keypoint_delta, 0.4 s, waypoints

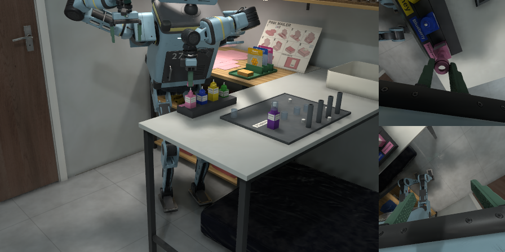R -287 398 1931, 0 100 0, -95 0 -32, 110. L 5 582 1855, 0 100 0, 8 0 -100, 29. Base. Camera 736, 0 40 92, 100 0 0

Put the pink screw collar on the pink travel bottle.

R500500500 L502526500500500506501500495 B500500500
